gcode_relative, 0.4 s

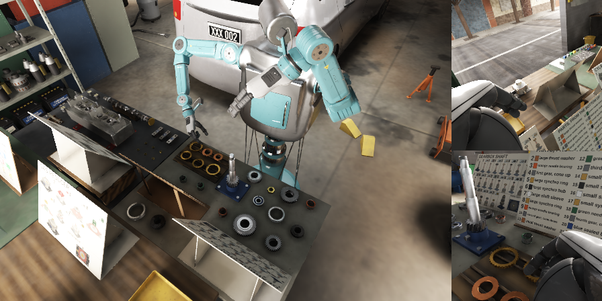R 313 -278 102, -16 62 -77, 97 25 0, 36, tips 15 11 125, 15 82 125, 6 44 74. L 536 119 642, -12 -45 -88, -96 26 0, 96, tips 15 12 123, 21 -106 124, 4 -106 125. Base. Camera 1062 423 1105, -54 -40 -74, -56 83 -4

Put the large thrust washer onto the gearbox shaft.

T1 G91 G1 X-5.5 Y-0.8 Z-15.4 A0.1 B-0.4 C0.2 S36.0
